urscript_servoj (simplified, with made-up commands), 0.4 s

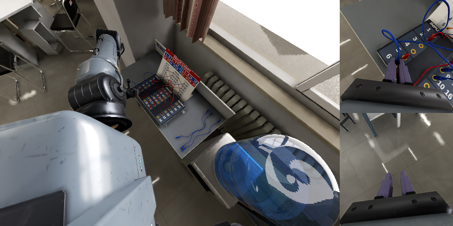R joints -2 3 -116 73 -36 -48 145, -278 33 820, -51 5 -86, -2 100 7, 24. L joints 16 80 -122 92 36 -48 -31, 46 662 889, 25 59 -76, 92 -39 0, 10. Torso joints 637. Base. Head 74 69. Camera 175 54 1744, 10 35 -93, 96 -27 0
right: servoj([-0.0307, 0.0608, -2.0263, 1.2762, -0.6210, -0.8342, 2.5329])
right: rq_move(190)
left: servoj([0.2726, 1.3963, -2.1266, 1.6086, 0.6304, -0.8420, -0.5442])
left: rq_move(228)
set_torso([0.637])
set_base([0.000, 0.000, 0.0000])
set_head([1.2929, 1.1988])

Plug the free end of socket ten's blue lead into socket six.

left: servoj([0.2659, 1.3717, -2.1219, 1.5816, 0.6184, -0.8445, -0.5249])
left: rq_move(254)
set_base([0.000, 0.000, -0.0001])
